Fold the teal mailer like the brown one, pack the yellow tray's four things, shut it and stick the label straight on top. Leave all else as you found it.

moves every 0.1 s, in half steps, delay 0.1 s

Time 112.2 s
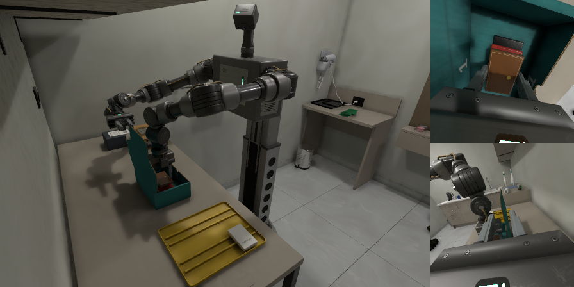C525 R405590477556500417417500444031e408580589 L440646463500600500583500556059e490549439

hold
L500502500
hold
L500496500
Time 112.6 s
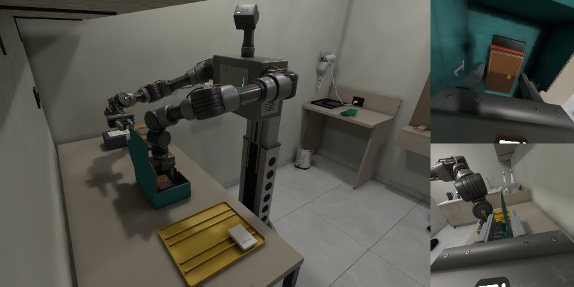C525 R405589478556500417417500444031e408580589 L441649463500600500583500556074e490551440

L500476500
L503450500501500502530
L514422499501494502500
L531408490502482499500e528428464
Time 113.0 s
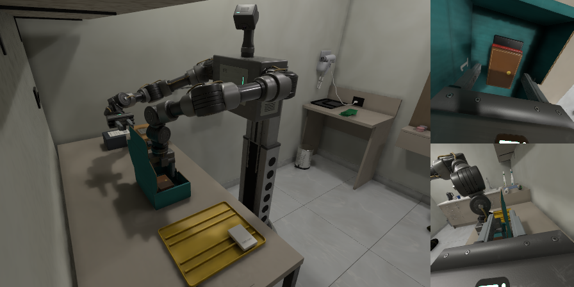C525 R405589478556500417417500444031e408580589 L441642463499600500582501557096e490548438

L555434463502448499500e543440452
L577470433500416497500e568474426
L589492416502398499500e582486420
L592496411502394499500e588486425
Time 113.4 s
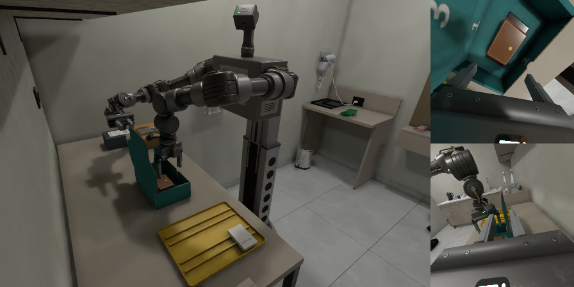C525 R405589478556500417417500444031e408580589 L453630453500600500551500586104e500537427

L592496414502394499500e595494427
L592496416502394499500e602504432
L589496416499394498500e601504440
L592498414499394498500e601492450
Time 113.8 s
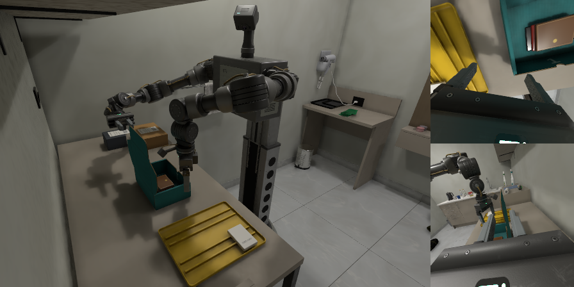C525 R406589478556500417417500444031e408580589 L472630435499600501476499597104e520536412

L591496415500396500500e605486457
L591496415502396499500
L591496415502396499500
L591494415499396498500
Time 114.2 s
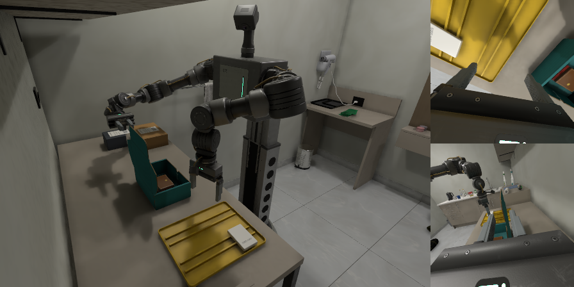C525 R406589478556500417417500444031e408580589 L491629417499600501416499554104e542535402

L591496415499396498500
L589496416500396500500
L591496415502394499500e596506496
L584496420502400499500e584504501
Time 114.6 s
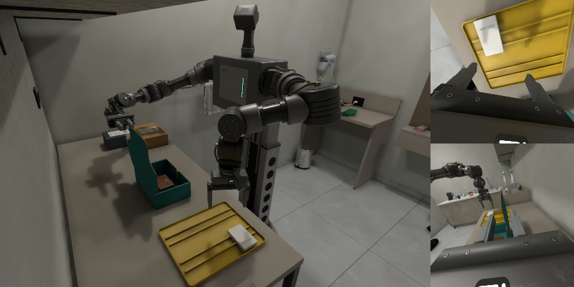C525 R405589478556500417417500444031e408580589 L510628399499600500402499481104e565538398

L555498450499438498500
L520500481499476498500
L499498498
hold
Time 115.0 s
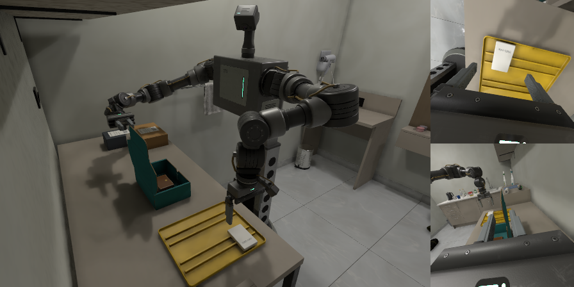C525 R406589477556500417417500444031e408580589 L520628390499600501416500446104e576539398

L498504501500502500495
L502532499
L503562497500500500495
L502574496
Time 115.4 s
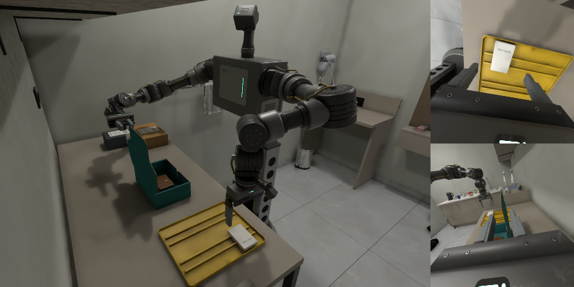C525 R406589478556500417417500444031e408580589 L519632390500600501416500446095e575540398

L500570497500500500495
L500564500
L501558502498500501495
L500542500
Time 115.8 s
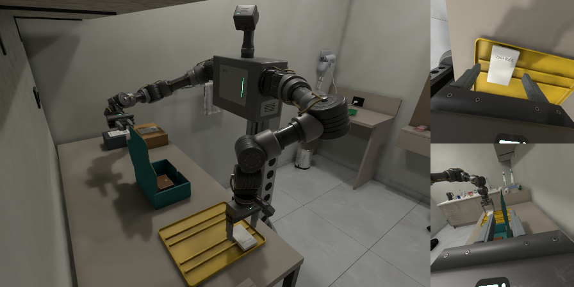C525 R405589478556500417417500444031e408580589 L519646389500600501416500446085e572547398

L500526500500500500495
L500512500500500500500
hold
hold
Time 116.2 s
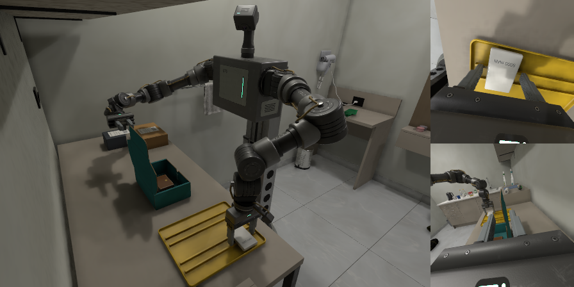C525 R405589478556500417417500444031e408580589 L520651389500600500416500446080e571550398

L500500500500500500495
hold
L500500500500500500495
hold
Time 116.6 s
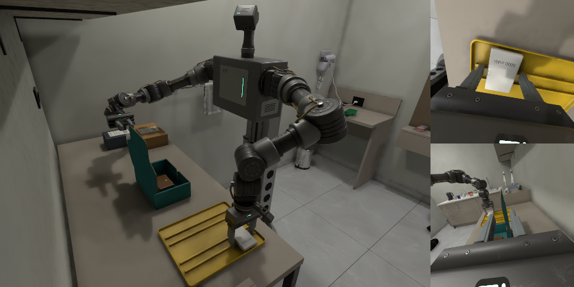C525 R406589478556500417417500444031e408580589 L520651389500600500416500446070e571550398

L500500500500500500495
hold
L500500500500500500495
hold
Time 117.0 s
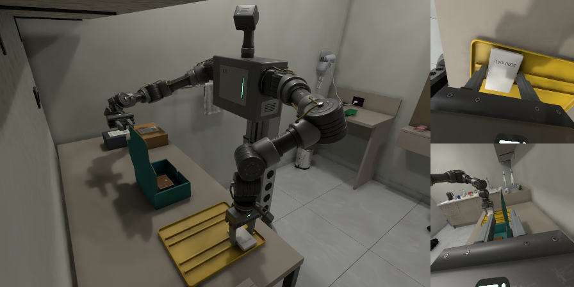C525 R406589478556500417417500444031e408580589 L520651389500600500416500446060e571550398

L500500500500500500495
hold
L501500502500500500495
Le497494500
hold
